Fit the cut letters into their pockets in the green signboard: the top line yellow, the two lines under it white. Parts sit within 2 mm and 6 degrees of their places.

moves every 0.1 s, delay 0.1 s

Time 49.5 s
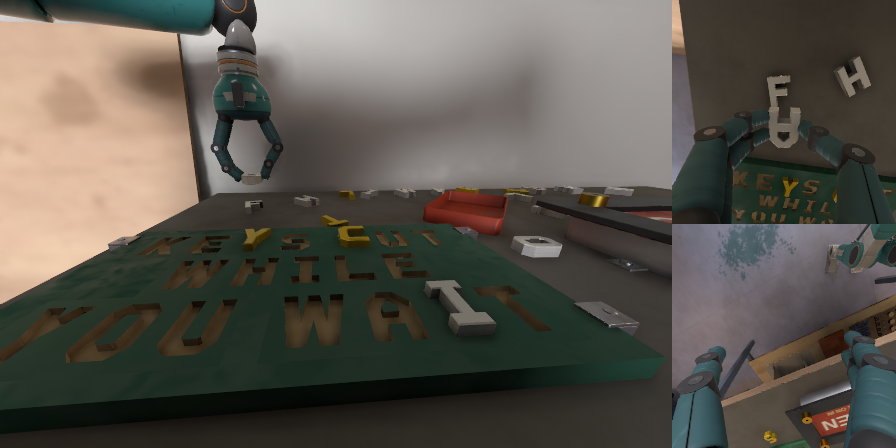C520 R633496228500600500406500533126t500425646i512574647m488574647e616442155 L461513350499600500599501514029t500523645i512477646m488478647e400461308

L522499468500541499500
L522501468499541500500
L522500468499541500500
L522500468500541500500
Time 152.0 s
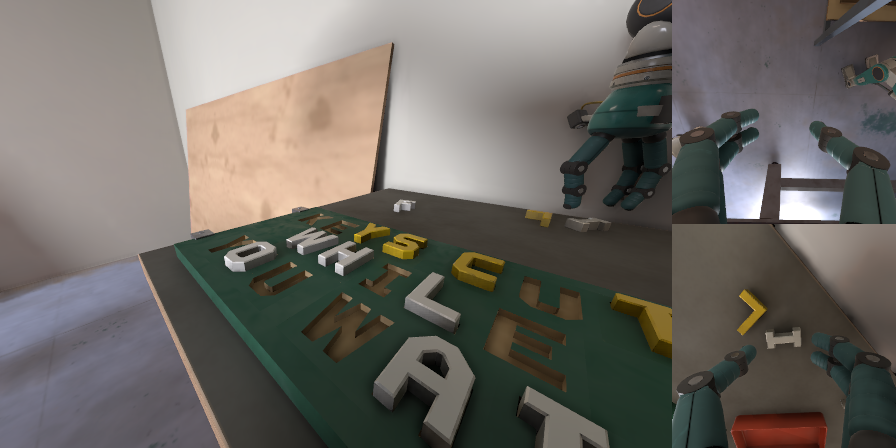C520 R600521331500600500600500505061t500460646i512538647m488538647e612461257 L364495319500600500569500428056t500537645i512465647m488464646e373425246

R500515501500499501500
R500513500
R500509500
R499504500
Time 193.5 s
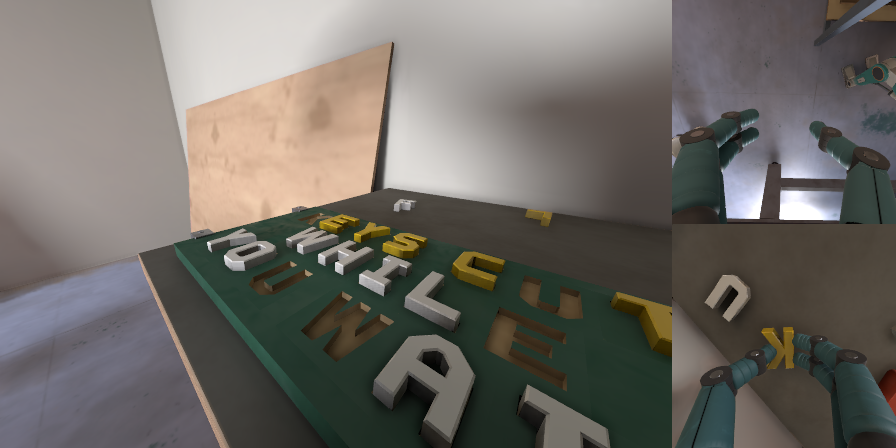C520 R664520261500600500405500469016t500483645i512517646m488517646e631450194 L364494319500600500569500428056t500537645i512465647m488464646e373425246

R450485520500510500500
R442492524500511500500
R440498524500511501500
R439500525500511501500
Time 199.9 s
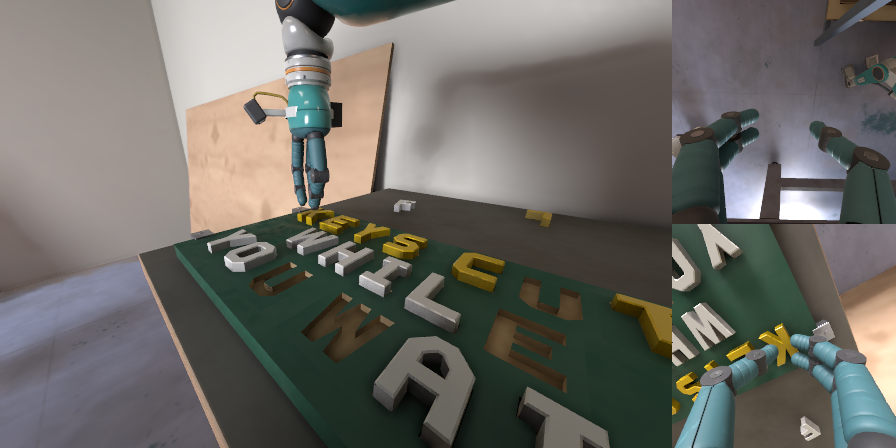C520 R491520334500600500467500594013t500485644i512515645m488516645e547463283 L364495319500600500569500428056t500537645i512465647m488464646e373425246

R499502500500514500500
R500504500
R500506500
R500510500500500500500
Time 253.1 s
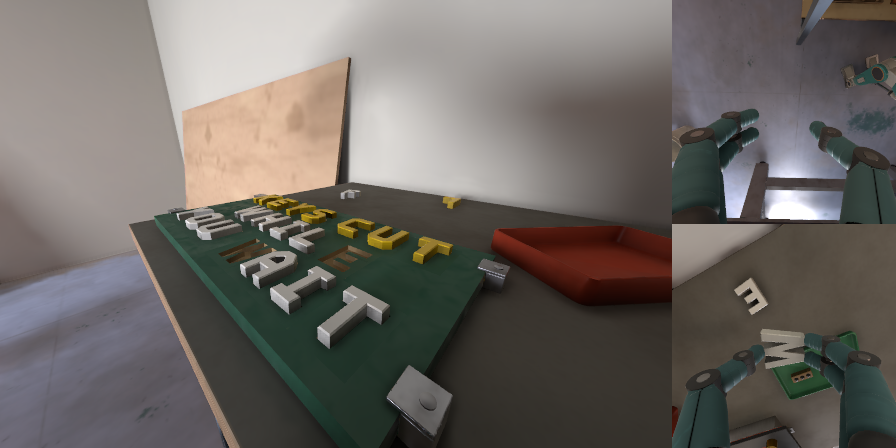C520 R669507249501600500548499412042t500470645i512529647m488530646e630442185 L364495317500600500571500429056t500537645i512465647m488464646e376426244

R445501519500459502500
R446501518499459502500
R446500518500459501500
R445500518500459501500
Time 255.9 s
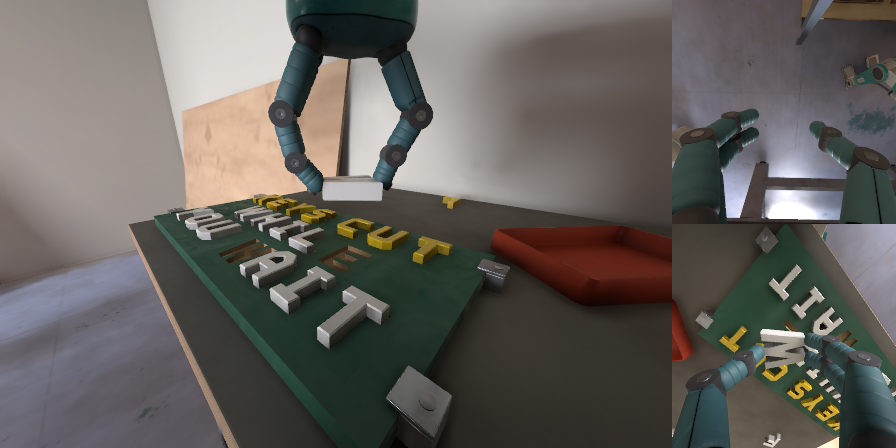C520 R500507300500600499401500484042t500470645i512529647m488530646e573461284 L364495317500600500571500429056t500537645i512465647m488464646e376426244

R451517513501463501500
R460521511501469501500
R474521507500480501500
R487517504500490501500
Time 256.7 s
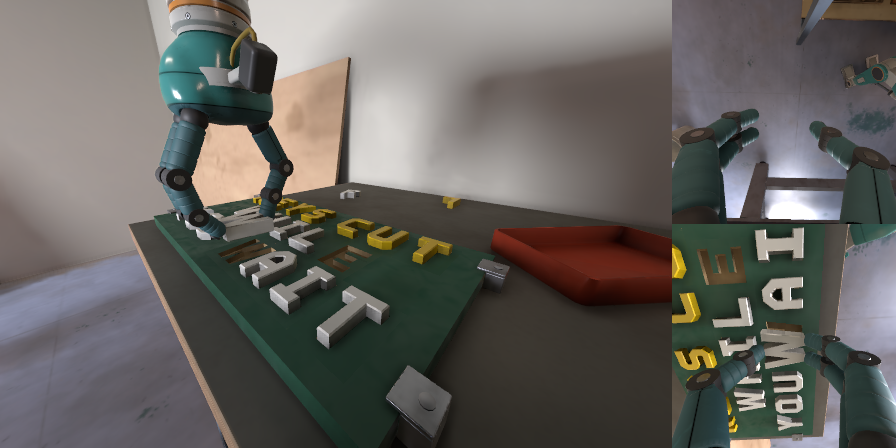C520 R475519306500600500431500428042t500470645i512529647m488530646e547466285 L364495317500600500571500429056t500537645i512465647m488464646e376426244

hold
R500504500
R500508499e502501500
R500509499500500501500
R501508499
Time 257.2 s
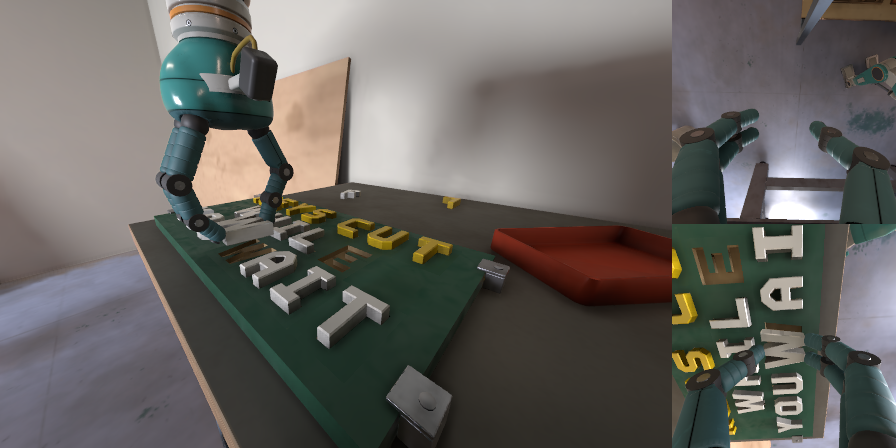C520 R475520306500600500430500428042t500470645i512529647m488530646e548467285 L364495317500600500571500429056t500537645i512465647m488464646e376426244

R501509500
R500508500
R499507500
R500505500
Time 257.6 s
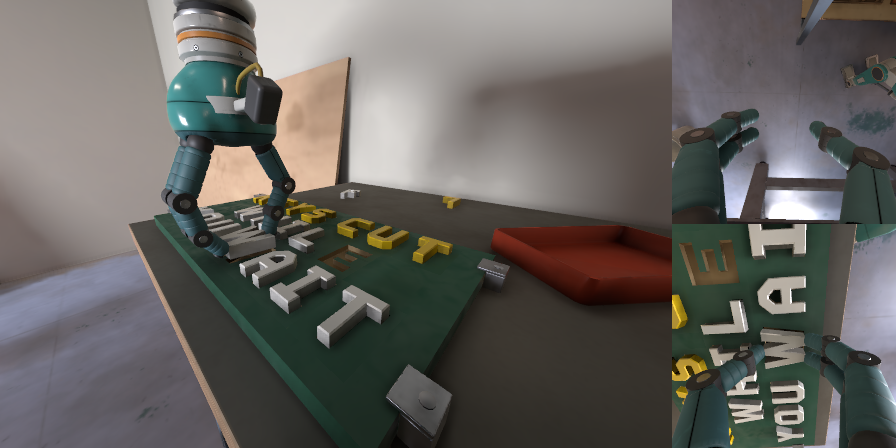C520 R476524306499600500430499428042t500470645i512529647m488530646e549469285 L364495317500600500571500429056t500537645i512465647m488464646e376426244

R500504500
R500503500
hold
hold
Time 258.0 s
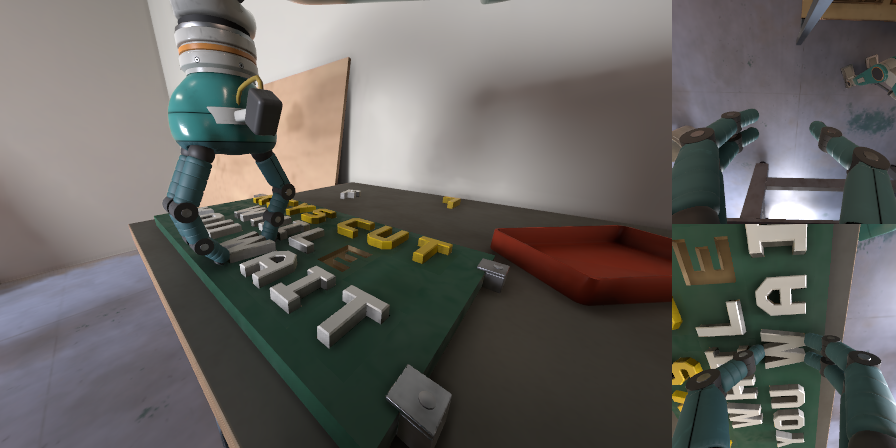C520 R476525306499600500430499428042t500470645i512529647m488530646e549470285 L364495317500600500571500429056t500537645i512465647m488464646e376426244

hold
R500501500t500507499i500494499m500495499
R500500500t500499500i500499500m500499500
R500499500t500498500i500502500m500502500
R500497500t500497500i500503500m500503500
R500495501t500497500i500504500m500504500
R500493500m500502500
R500494500
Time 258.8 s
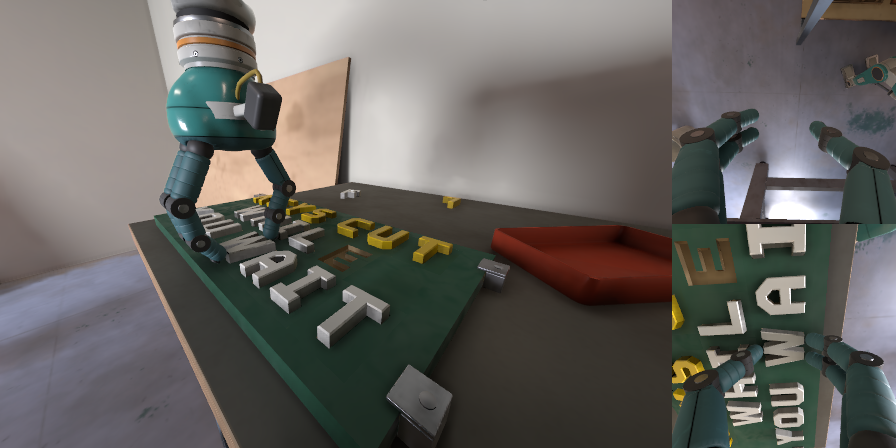C520 R476524306499600500430499428047t500468645i512532647m488532647e549469285 L364495317500600500571500429056t500537645i512465647m488464646e376426244

R500495500t500499500
R500497500
hold
hold
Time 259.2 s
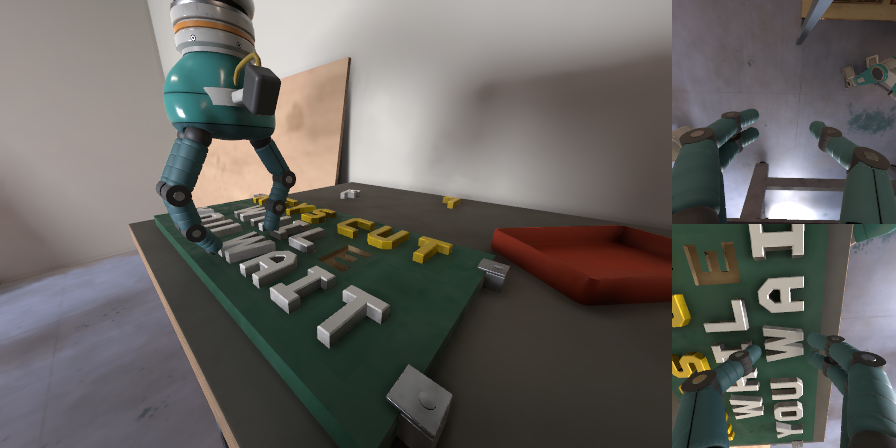C520 R476522306499600500430499428051t500466645i512534647m488533647e549468285 L364495317500600500571500429056t500537645i512465647m488464646e376426244

hold
hold
hold
R500501499
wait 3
R500499501t500508500i500491500m500492500
Rt500512500i500488500m500488500
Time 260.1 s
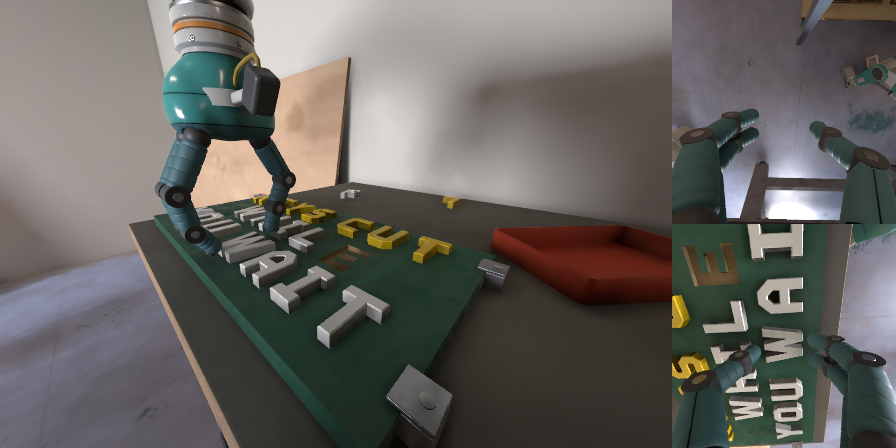C520 R476522306499600500430499428051t500465645i512534647m488533647e549468285 L364495317500600500571500429056t500537645i512465647m488464646e376426244

R500498500t500512500i500488500m500488500
R500499500500499499500t500509500i500492500m500492500
R500499500t500507498i500494498m500495498
Rt500503500i500496500m500497500
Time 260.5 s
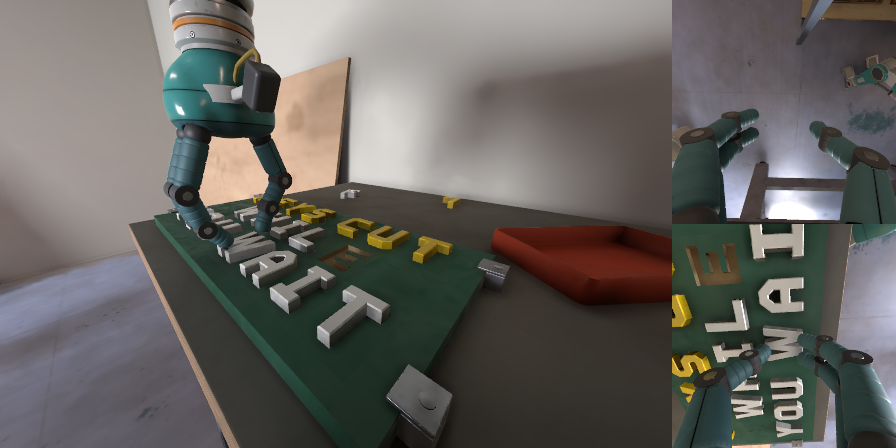C520 R476521306500600500431500428027t500478645i512522647m488522647e548468285 L364495317500600500571500429056t500537645i512465647m488464646e376426244

R500499500501500500500t500505499i500495499m500496499
Rt500513495i500490497m500490497
R501500500t500501500i500499500m500499500
R501501500t500506498i500494499m500495499
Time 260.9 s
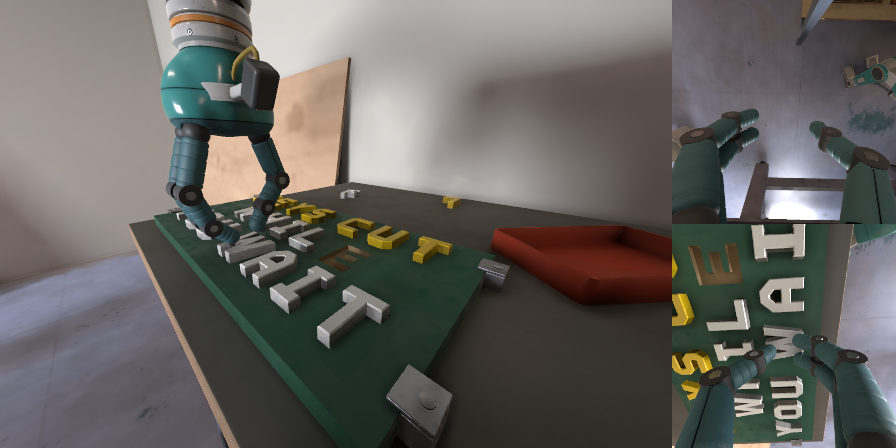C520 R476521306500600501431500428014t500485644i512516646m488516645e548467285 L364495317500600500571500429056t500537645i512465647m488464646e376426244

Rt500494503i500503502m500503502
R500501500500499500500t500501500i500499500m500499500
R500502500t500495502i500503501m500502501
Rm500502501
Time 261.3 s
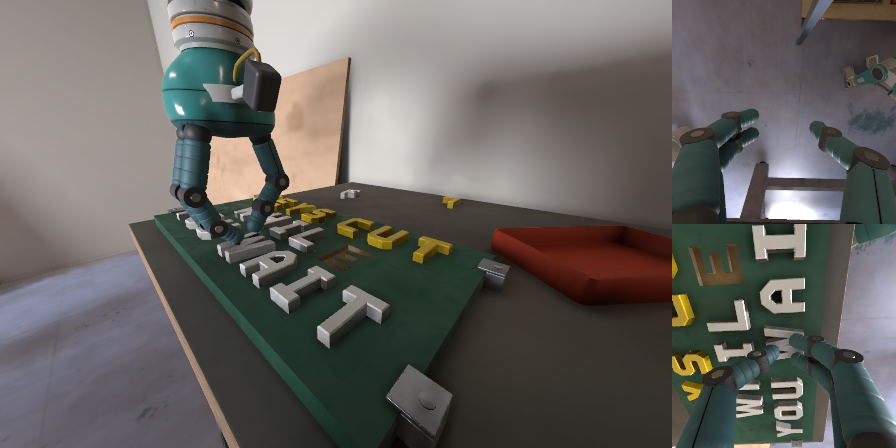C520 R476521306500600501431500427011t500486644i512514646m488515646e549467285 L364495317500600500571500429056t500537645i512465647m488464646e376426244

R500502500
R500503500
R500508500
R500513500
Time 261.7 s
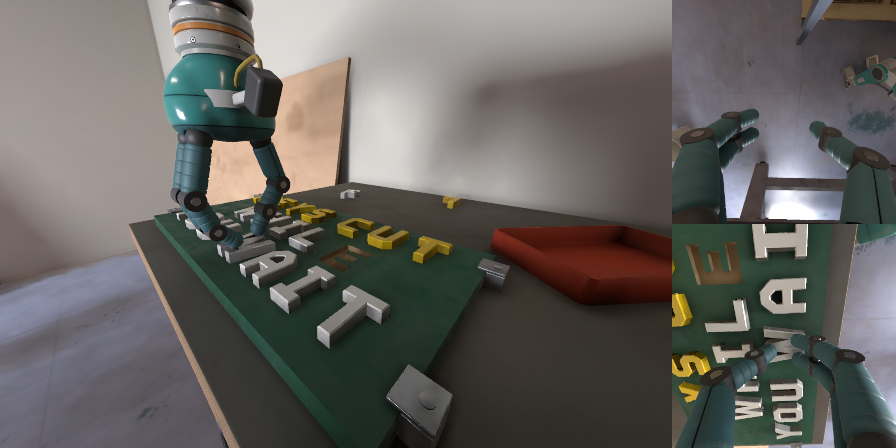C520 R476522306500600501432500427016t500483645i512515646m488516646e549468285 L364495317500600500571500429056t500537645i512465647m488464646e376426244

R500515500
R500516500500500499500t500499501
R500509501t500503500i500499500m500498500
R500503501t500507498i500496499m500495499
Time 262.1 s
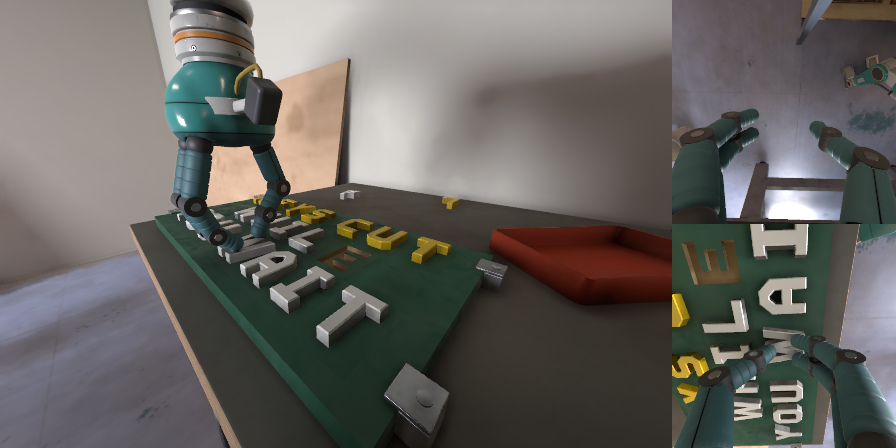C520 R476523306500600502432501427016t500483644i512515645m488516646e548469286 L364495317500600500571500429056t500537645i512465647m488464646e376426244

R500501501t500511496i500492498m500492498
Rt500508497i500493498
Rt500494503i500504502m500505502
Rt500491504
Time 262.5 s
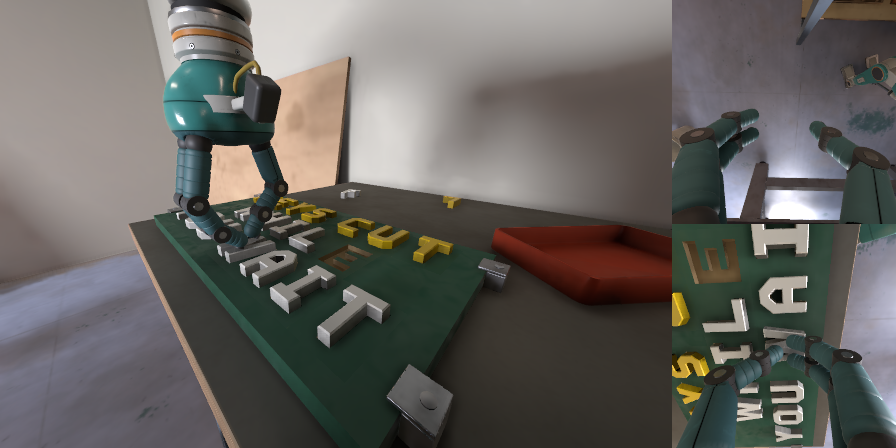C520 R476523306501600501432501427001t500492642i512509644m488510644e548469285 L364495317500600500571500429056t500537645i512465647m488464646e376426244

hold
Rt500495502i500505502m500505502
Rt500496501i500505501m500504501
R500500500t500496501i500505501m500504501
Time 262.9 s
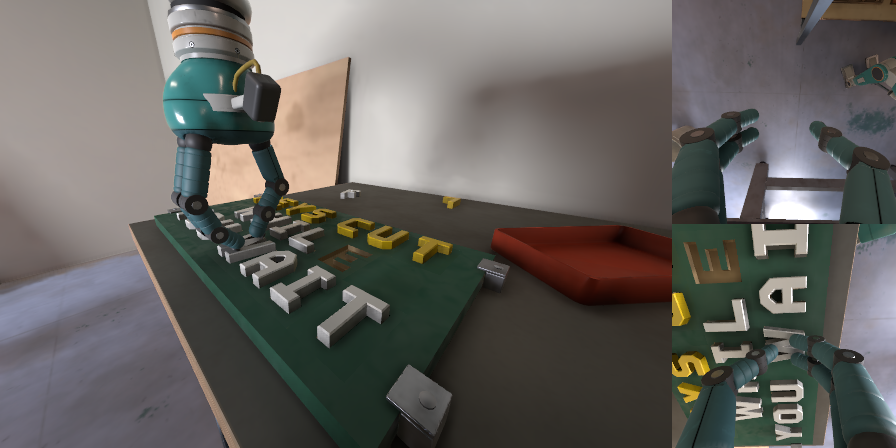C520 R476523306501600501432501427013t500484645i512514646m488515646e548468285 L364495317500600500571500429056t500537645i512465647m488464646e376426244

hold
Rt500497501i500503501
Rm500502501
Rt500499501
R500495500t500492500i500509500m500508500
R500478500t500494499i500510500m500510500
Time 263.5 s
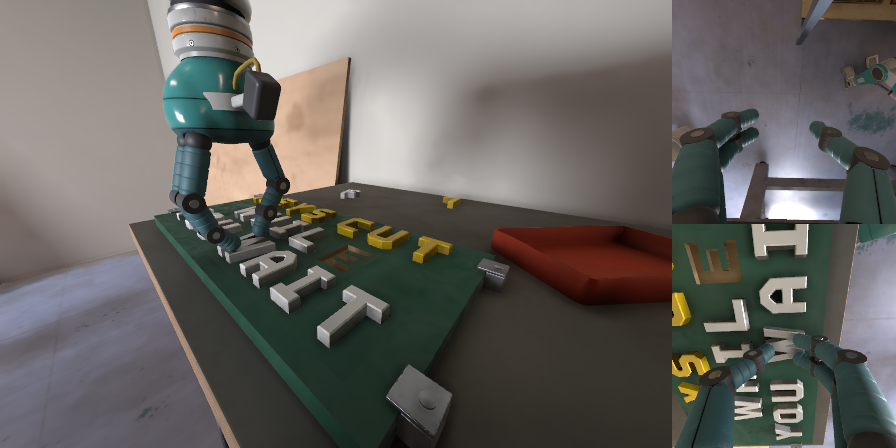C520 R476523306501600501432501427020t500480646i512518647m488518647e548468285 L364495317500600500571500429056t500537645i512465647m488464646e376426244

R500463500t500496499i500506500m500506500
R500464500i500501500m500501500
R500475500i500498500m500498500
R500488500
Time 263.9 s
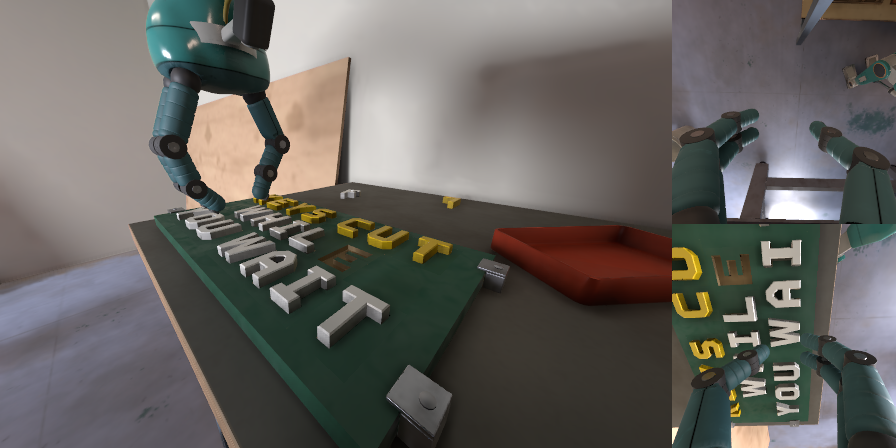C520 R476511306501600501432501427034t500475645i512526647m488525647e548462285 L364495317500600500571500429056t500537645i512465647m488464646e376426244

hold
hold
hold
B499498501
B496493504
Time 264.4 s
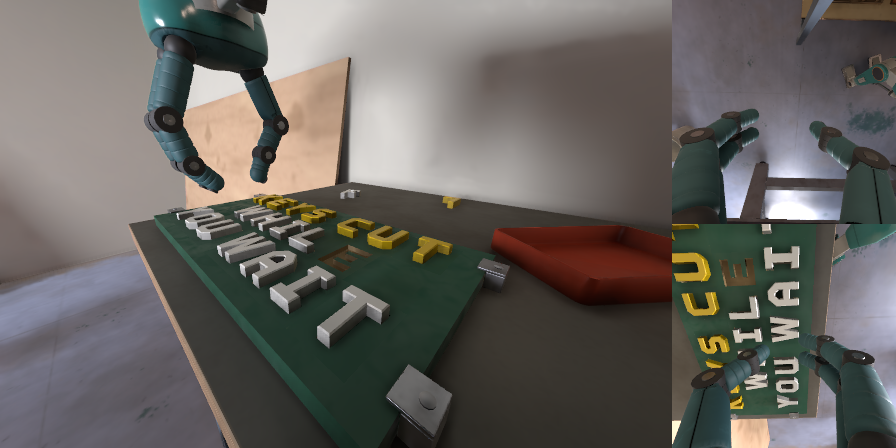C520 R476507306501600501432501427032t500475645i512524647m488524647e547460285 L364495317500600500571500429056t500537645i512465647m488464646e376426244

B492486507
B489479510
B486474512
B483470514
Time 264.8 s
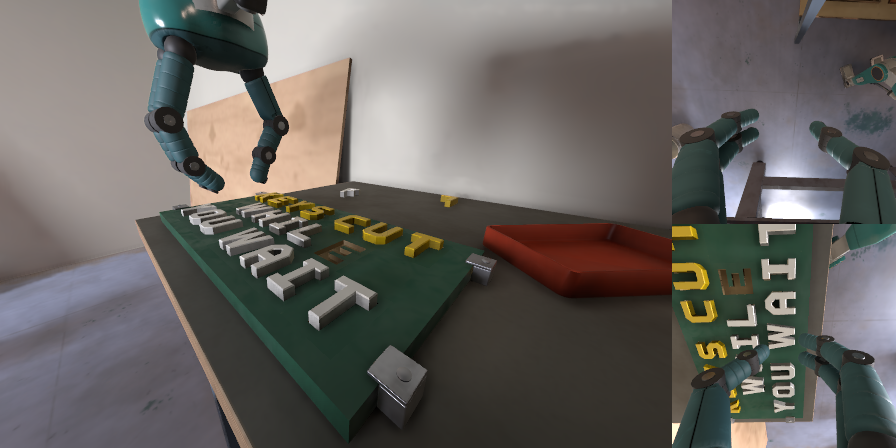C520 R471504303501600501432501426032t500475645i512524647m488524647e543457283 L360492313500600500571500430056t500537645i512465647m488464646e372422240

B482467516
B482466517
R501500500 B481466517
B482467516
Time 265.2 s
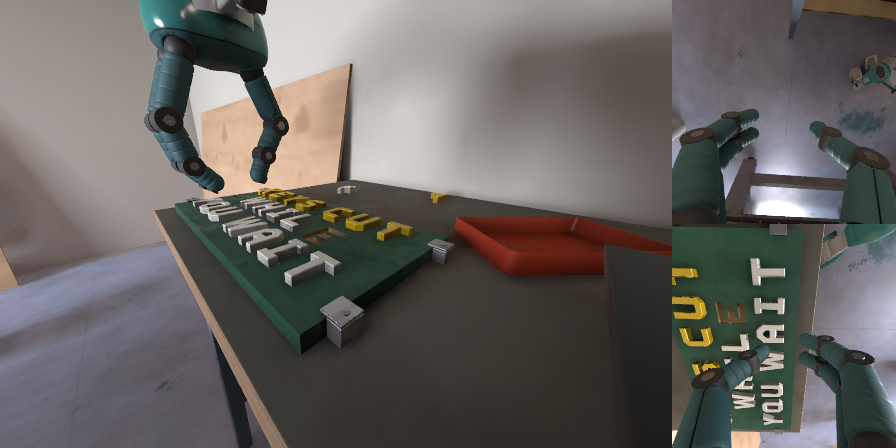C520 R476502301501600501433501426032t500475645i512524647m488524647e547455281 L364489310500600500572500430056t500537645i512465647m488464646e377420238

B483469515
B485473514
B488478511
B491483508
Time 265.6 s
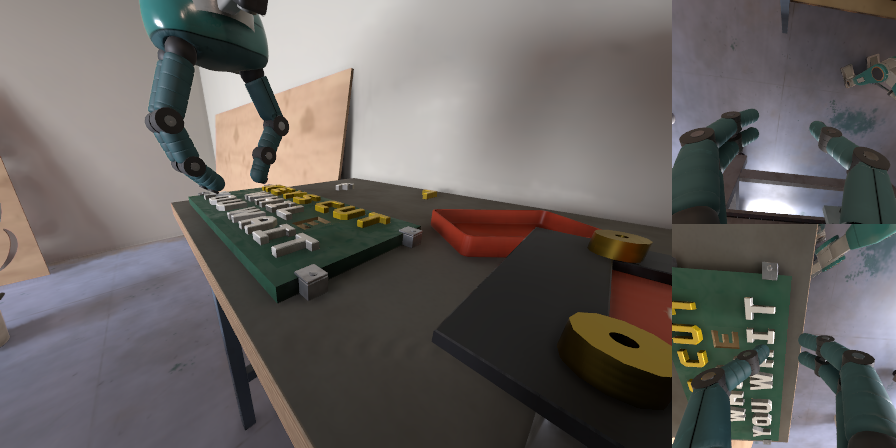C520 R474506302500600501433501426032t500475645i512524647m488524647e546459283 L362493311500600500572500431056t500537645i512465647m488464646e375424238

B495490505
B498496502
hold
hold
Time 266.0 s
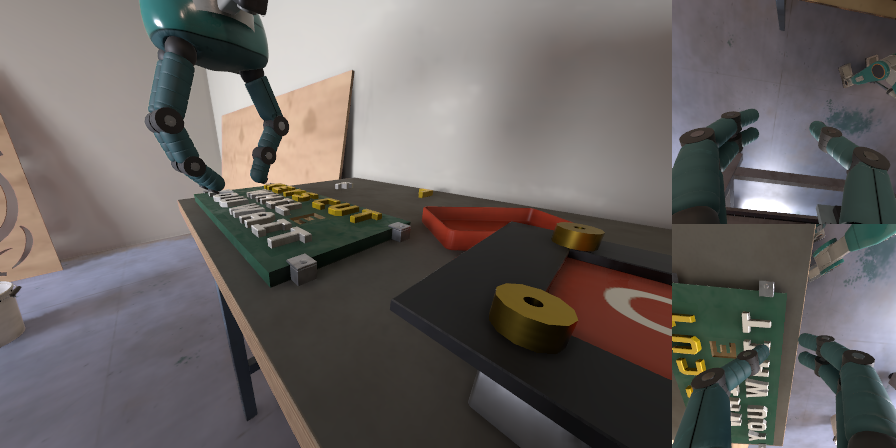C520 R475508306500600501431501427032t500475645i512524647m488524647e546461285 L364495317500600500570500429056t500537645i512465647m488464646e375426244

hold
hold
R501499500t500495500i500505500m500505500
R503499500t500487500i500513500m500513500
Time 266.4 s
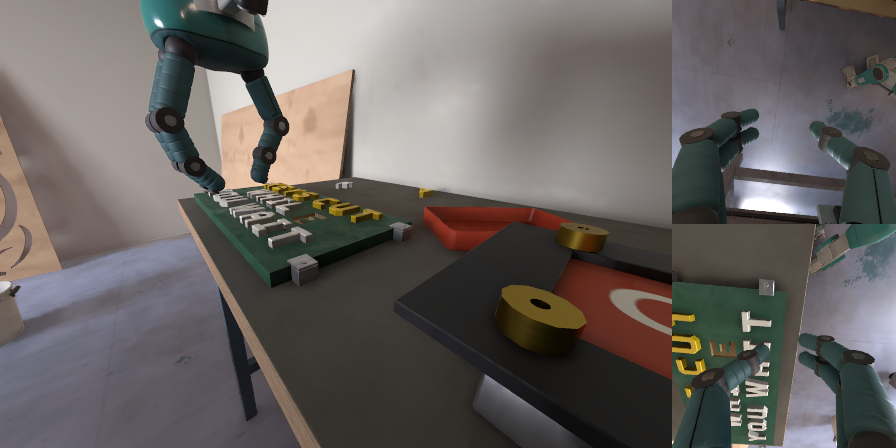C520 R474511310501600501432501427032t500475645i512524647m488524647e546463289 L363498321500600500571500429056t500537645i512465647m488464646e374429248

R513499498t500480500i500520500m500520500
R527499495
R545499492
R559500490e559497496
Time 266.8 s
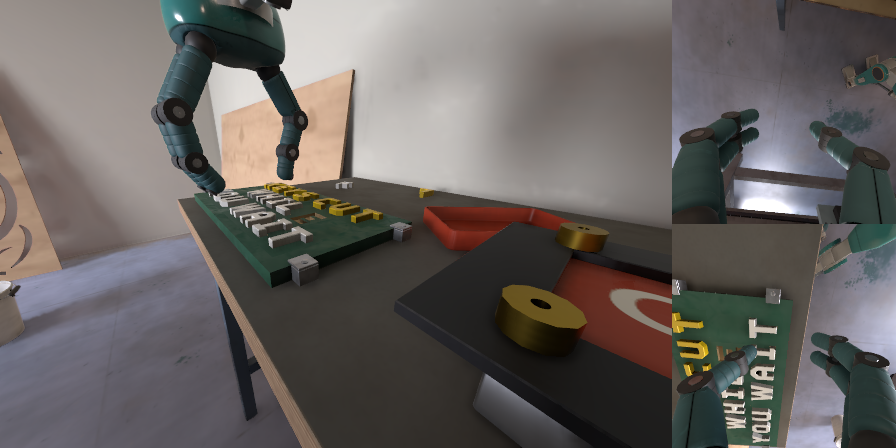C520 R480510309501600501432501427065t500458646i512540647m488540647e552464289 L363498321500600500571500429056t500537645i512465647m488464646e374429248

R566500488e567490489
R568500487e566494483
R569500487e565501477
R569501488e564505471
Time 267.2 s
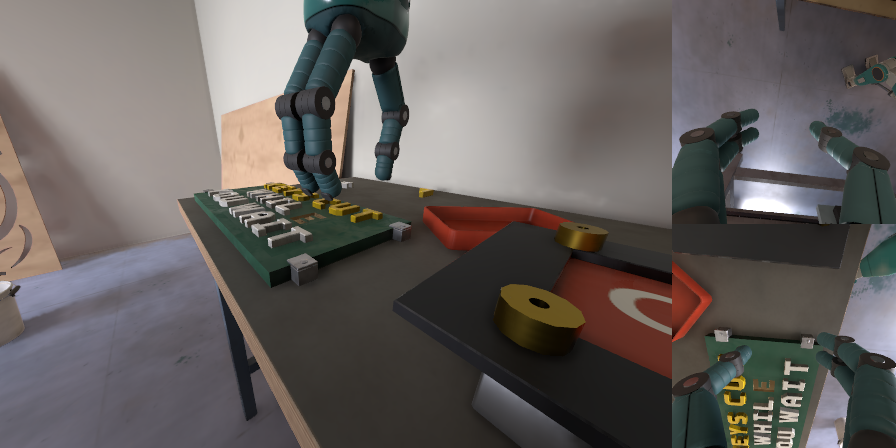C520 R507510304500600501432501427072t500455645i512544647m488544647e579462285 L363498321500600500571500429056t500537645i512465647m488464646e374429248

R569500488e560502465
R569500488
R569500487
R569501487
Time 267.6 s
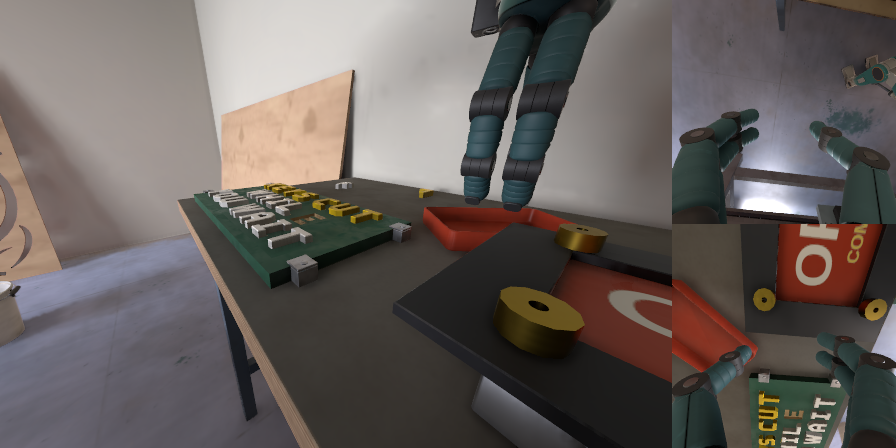C520 R537510299499600501432500427072t500455645i512544647m488544647e606464270 L363498321500600500571500429056t500537645i512465647m488464646e374429248

R569500488
R568500488
R568500488e529490442
R568500488
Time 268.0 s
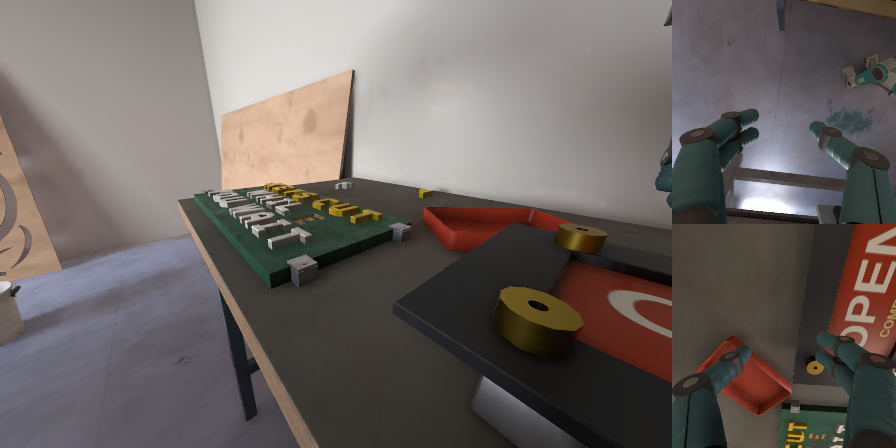C520 R567510294499600501432500427072t500455645i512544647m488544647e625464246 L363498321500600500571500429056t500537645i512465647m488464646e374429248

R569500488499500498500
R568499488
R568499488
R568500488500500500500
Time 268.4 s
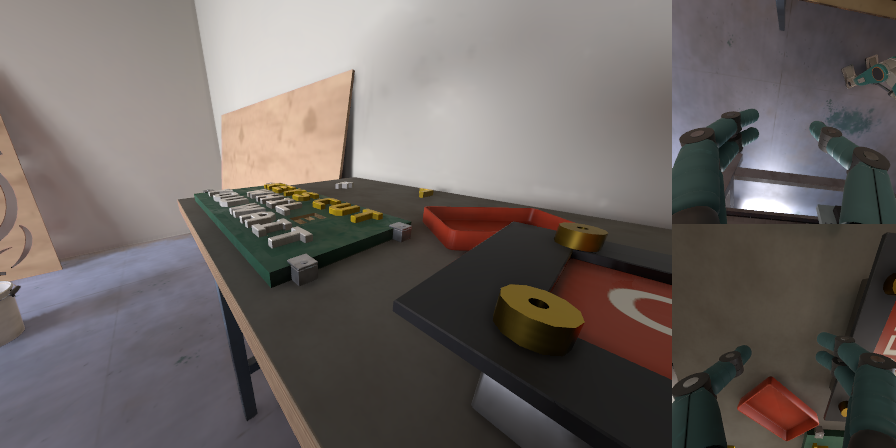C520 R597510289500600500432500427072t500455645i512544647m488544647e633459223 L363498321500600500571500429056t500537645i512465647m488464646e374429248

R568500488
R568500488
R568505489
R567511489
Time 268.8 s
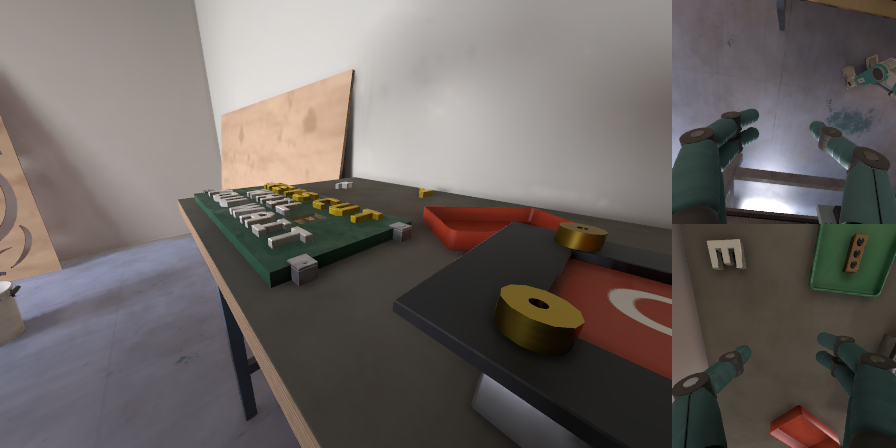C520 R627510283499600500431500427072t500455645i512544647m488544647e633455208 L363498321500600500571500429056t500537645i512465647m488464646e374429248

R561518489
R551523491
R534523495
R517519498
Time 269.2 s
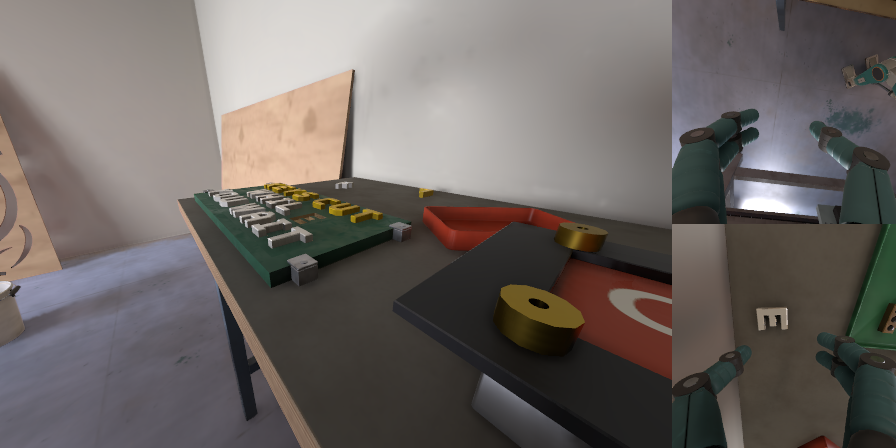C520 R653517279499600500431500427072t500455645i512544647m488544647e634457206 L363498321500600500571500429056t500537645i512465647m488464646e374429248

R506510499
R501503500
hold
hold
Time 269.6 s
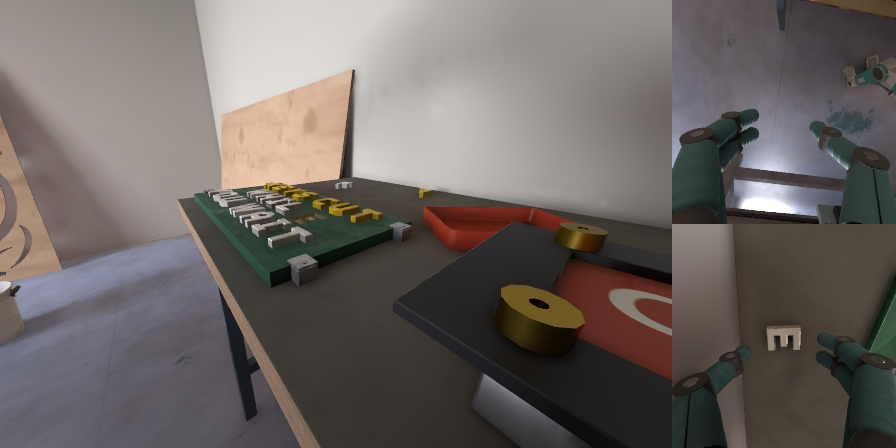C520 R658522278500600500431500427072t500455645i512544647m488544647e634458206 L363498321500600500571500429056t500537645i512465647m488464646e374429248

hold
R500500500
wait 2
R500502500t500505500i500495500m500495500
R500503501499501500500
R499504501t500505500
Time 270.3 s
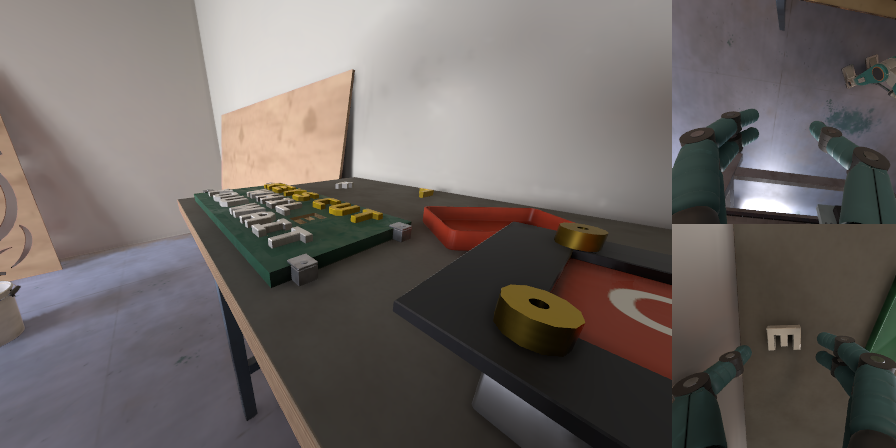C520 R658522278500600501431501427072t500455645i512544647m488544647e634458206 L363498321500600500571500429056t500537645i512465647m488464646e374429248

R499505501t500503500
R500510500t500509499i500494499m500494499
R500515500500501501500t500501500i500499500m500499500
R500516500t500499500
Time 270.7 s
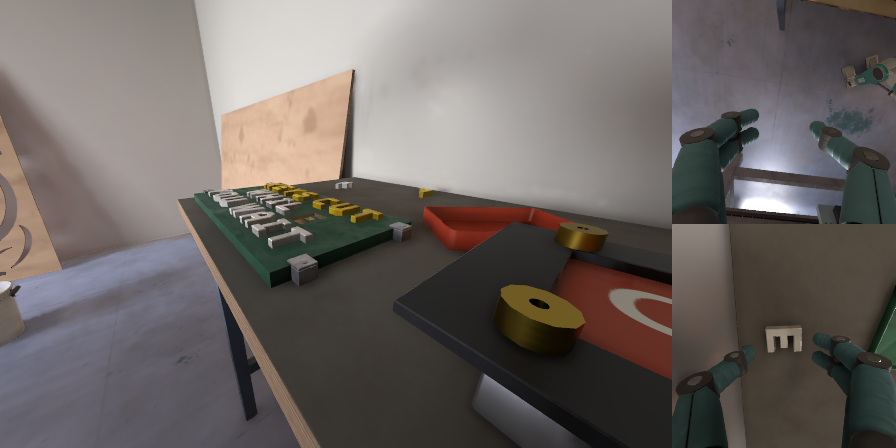C520 R658524278500600500431500428062t500460645i512539647m488539647e634460207 L363498321500600500571500429056t500537645i512465647m488464646e374429248

R500514500m500502500
R500509500
R500505500
hold
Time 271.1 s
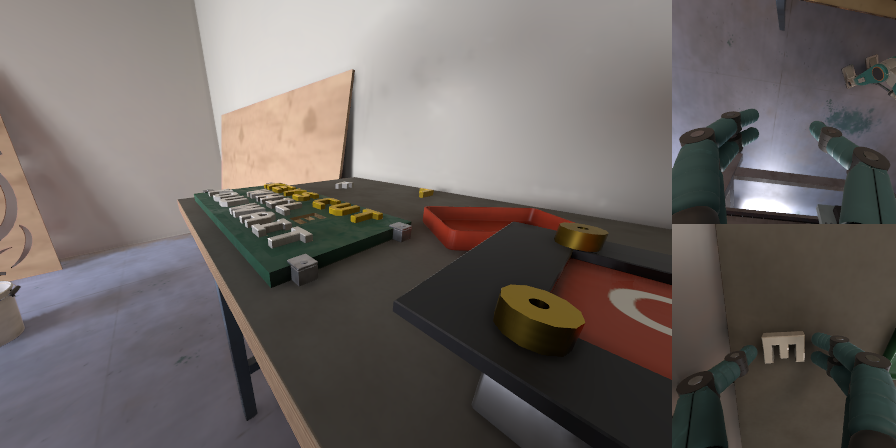C520 R658531278499600499430499429060t500461645i512538647m488538647e634462208 L363498321500600500571500429056t500537645i512465647m488464646e374429248

hold
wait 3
R500499501
hold
hold
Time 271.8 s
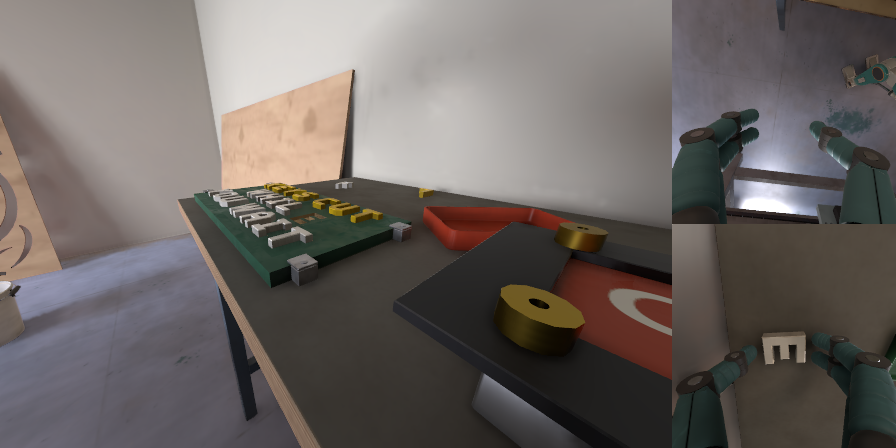C520 R658531279499600500430499428061t500461645i512538647m488539647e634462208 L363498321500600500571500429056t500537645i512465647m488464646e374429248

hold
Rt500505500i500495500m500495500
hold
Rt500505500i500495500m500495500
Rt500505500i500495500m500495500
Rt500505500i500495500m500495500
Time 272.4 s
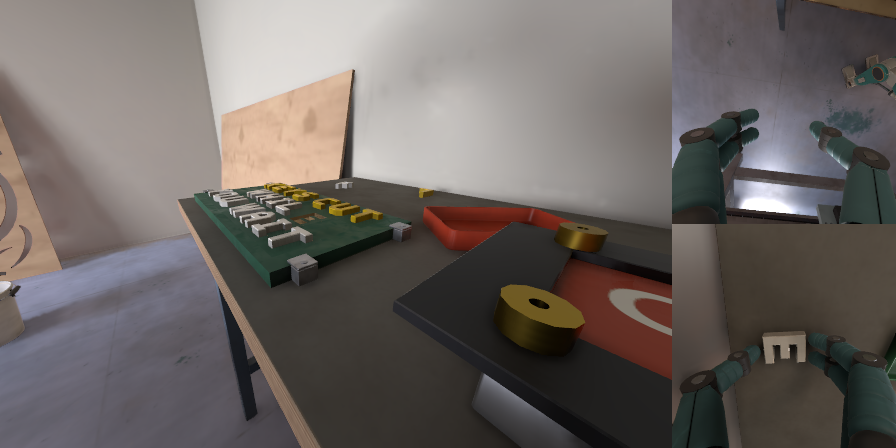C520 R658531279499600500430499428052t500465645i512534647m488534647e634462208 L363498321500600500571500429056t500537645i512465647m488464646e374429248

Rt500505500i500495500m500495500
Rt500505500i500494500m500495500
Rt500502500i500498500m500499500
Rt500507499i500495499m500495499
Rt500512497i500491498m500492498
Rt500514496i500490497m500490497
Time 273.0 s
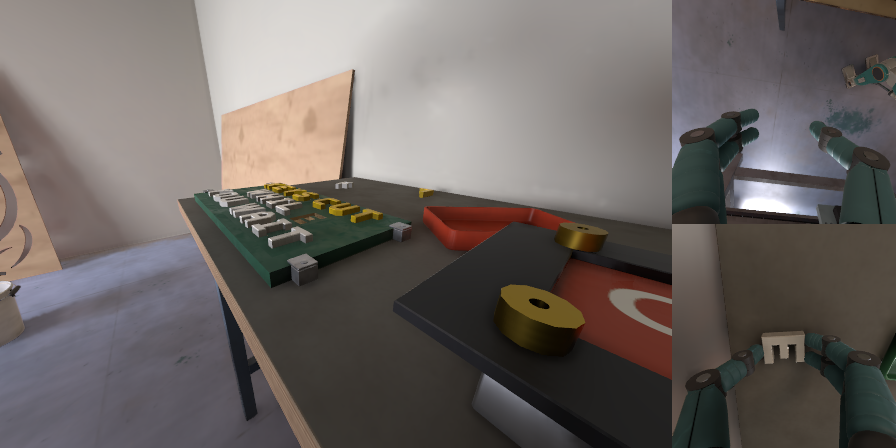C520 R658531279499600500430499428043t500470646i512530647m488530647e634462208 L363498321500600500571500429056t500537645i512465647m488464646e374429248

Rt500515496i500488497m500489498
Rt500514496
Rm500489498
hold
R500492500
R499479500
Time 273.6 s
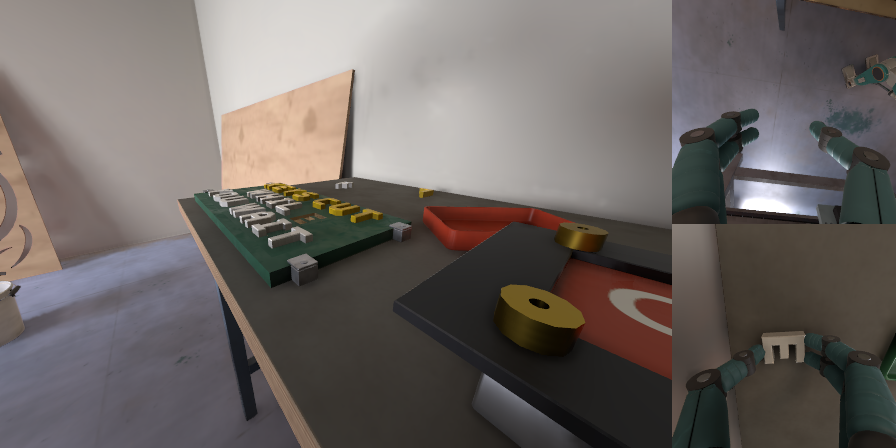C520 R658531279499600500430499428042t500470645i512529647m488529647e634462208 L363498321500600500571500429056t500537645i512465647m488464646e374429248

R493468502500504500500
R483465505499509500500e498488501
R469466511499517499500
R453471517500526499500
